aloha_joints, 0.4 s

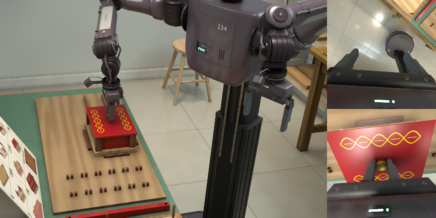R joints 80 82 -107 126 -68 -17 -17, 309 -321 121, 0 0 -100, -52 -85 0, 26. L joints 6 135 5 122 -72 44 129, 360 363 425, 0 0 -100, 0 -100 0, 110. Torso joints 844. Base. Camera 1466 938 1103, -67 -57 -48, -67 74 6
[0.106, 2.362, 0.096, 2.129, -1.249, 0.764, 2.254, 1.00, 1.394, 1.434, -1.866, 2.202, -1.193, -0.291, -0.304, 0.24, 0.844, 0.000, 0.000, 0.000]

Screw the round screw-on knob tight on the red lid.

[0.106, 2.362, 0.096, 2.129, -1.249, 0.764, 2.254, 1.00, 1.327, 1.438, -1.795, 2.200, -1.201, -0.295, 0.643, 0.19, 0.844, 0.000, 0.000, 0.000]
